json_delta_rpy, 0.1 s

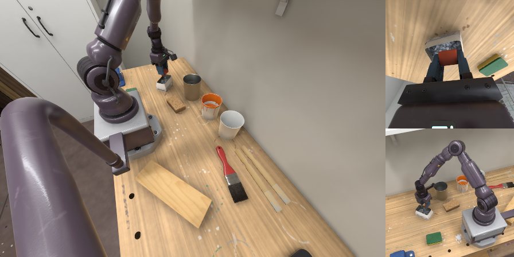R 237 296 122, 3 -4 -100, -75 -66 0, 31. Camera 101 -413 517, 25 54 -80, 91 -41 0

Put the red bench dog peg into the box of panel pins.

{"arm": {"position": {"x": 0.6, "y": 10.5, "z": -5.1}, "rotation": {"roll": 0.6, "pitch": 0.5, "yaw": 1.7}, "grip": 0.00}}
